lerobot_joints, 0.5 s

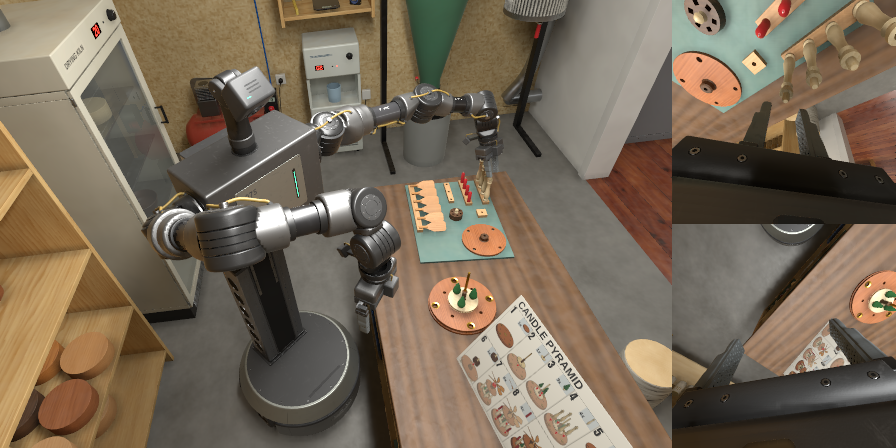R joints 124 4 -110 89 -73 34 160, 520 -44 421, 0 0 -100, -26 97 0, 110. L joints 67 80 -90 33 -58 32 47, 356 841 172, 34 -3 -94, 9 100 0, 33. Torso joints 838. Base. Camera 867 -446 1219, -53 47 -71, 72 69 -8
{"right_j1.pos": 123.6, "right_j2.pos": 3.6, "right_j3.pos": -110.4, "right_j4.pos": 89.1, "right_j5.pos": -72.6, "right_j6.pos": 33.9, "right_j7.pos": 159.7, "right_grip.pos": 100, "left_j1.pos": 66.5, "left_j2.pos": 79.6, "left_j3.pos": -90.3, "left_j4.pos": 32.9, "left_j5.pos": -58.0, "left_j6.pos": 31.7, "left_j7.pos": 47.3, "left_grip.pos": 30, "t1.pos": 838.2, "forward.pos": 0.0, "left.pos": 0.0, "turn_left.pos": 0.0}

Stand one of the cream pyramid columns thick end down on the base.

{"right_j1.pos": 123.6, "right_j2.pos": 3.7, "right_j3.pos": -110.4, "right_j4.pos": 89.2, "right_j5.pos": -72.6, "right_j6.pos": 33.8, "right_j7.pos": 159.8, "right_grip.pos": 100, "left_j1.pos": 59.1, "left_j2.pos": 77.3, "left_j3.pos": -88.5, "left_j4.pos": 30.8, "left_j5.pos": -52.3, "left_j6.pos": 34.7, "left_j7.pos": 50.0, "left_grip.pos": 30, "t1.pos": 838.2, "forward.pos": 0.0, "left.pos": 0.0, "turn_left.pos": 0.0}
